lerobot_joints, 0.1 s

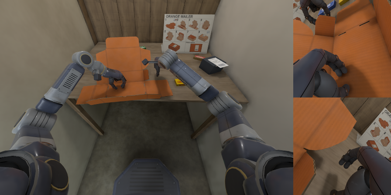R joints 18 73 -64 74 29 -70 45, 685 -70 48, 26 2 -96, 96 5 27, 58, tips 15 10 124, 23 83 125, 7 83 125, -10 40 66, -21 39 59. L joints 43 71 -61 79 84 -81 -33, 556 173 17, 1 0 -100, -49 87 0, 23, tips 13 -28 123, 23 -66 124, 6 -67 125, -9 -41 64, -21 -40 58. Torso joints 367. Base. Head 0 50. Camera 109 0 444, 64 0 -77, 0 -100 0
{"right_j1.pos": 18.1, "right_j2.pos": 73.4, "right_j3.pos": -64.0, "right_j4.pos": 74.0, "right_j5.pos": 29.5, "right_j6.pos": -70.3, "right_j7.pos": 45.0, "right_grip.pos": 60, "right_thumb_x.pos": 15.1, "right_thumb_y.pos": 10.3, "right_thumb_z.pos": 124.3, "right_index_x.pos": 23.3, "right_index_y.pos": 83.1, "right_index_z.pos": 125.3, "right_middle_x.pos": 6.7, "right_middle_y.pos": 82.7, "right_middle_z.pos": 124.9, "right_ring_x.pos": -9.9, "right_ring_y.pos": 40.0, "right_ring_z.pos": 65.8, "right_little_x.pos": -21.5, "right_little_y.pos": 39.1, "right_little_z.pos": 59.5, "left_j1.pos": 43.3, "left_j2.pos": 71.0, "left_j3.pos": -61.3, "left_j4.pos": 79.2, "left_j5.pos": 84.3, "left_j6.pos": -81.2, "left_j7.pos": -32.7, "left_grip.pos": 24, "left_thumb_x.pos": 12.6, "left_thumb_y.pos": -28.4, "left_thumb_z.pos": 123.0, "left_index_x.pos": 23.0, "left_index_y.pos": -66.3, "left_index_z.pos": 124.3, "left_middle_x.pos": 6.0, "left_middle_y.pos": -67.1, "left_middle_z.pos": 124.7, "left_ring_x.pos": -9.5, "left_ring_y.pos": -40.7, "left_ring_z.pos": 64.2, "left_little_x.pos": -20.9, "left_little_y.pos": -39.7, "left_little_z.pos": 57.7, "t1.pos": 366.8, "forward.pos": 0.0, "left.pos": 0.0, "turn_left.pos": 0.0, "pan.pos": 0.1, "tilt.pos": 49.8}

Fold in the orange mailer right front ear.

{"right_j1.pos": 18.0, "right_j2.pos": 70.9, "right_j3.pos": -65.5, "right_j4.pos": 73.8, "right_j5.pos": 26.9, "right_j6.pos": -68.0, "right_j7.pos": 46.4, "right_grip.pos": 60, "right_thumb_x.pos": 15.1, "right_thumb_y.pos": 10.0, "right_thumb_z.pos": 124.4, "right_index_x.pos": 23.3, "right_index_y.pos": 83.0, "right_index_z.pos": 125.3, "right_middle_x.pos": 6.0, "right_middle_y.pos": 82.1, "right_middle_z.pos": 125.0, "right_ring_x.pos": -10.8, "right_ring_y.pos": 40.1, "right_ring_z.pos": 66.1, "right_little_x.pos": -20.6, "right_little_y.pos": 39.0, "right_little_z.pos": 59.8, "left_j1.pos": 43.5, "left_j2.pos": 70.1, "left_j3.pos": -61.8, "left_j4.pos": 79.3, "left_j5.pos": 84.0, "left_j6.pos": -80.9, "left_j7.pos": -32.8, "left_grip.pos": 28, "left_thumb_x.pos": 14.6, "left_thumb_y.pos": -26.3, "left_thumb_z.pos": 124.0, "left_index_x.pos": 23.3, "left_index_y.pos": -66.9, "left_index_z.pos": 125.0, "left_middle_x.pos": 6.1, "left_middle_y.pos": -68.4, "left_middle_z.pos": 125.5, "left_ring_x.pos": -9.5, "left_ring_y.pos": -40.7, "left_ring_z.pos": 64.3, "left_little_x.pos": -21.0, "left_little_y.pos": -39.8, "left_little_z.pos": 57.3, "t1.pos": 365.6, "forward.pos": 0.0, "left.pos": 0.0, "turn_left.pos": 0.0, "pan.pos": 0.1, "tilt.pos": 49.8}
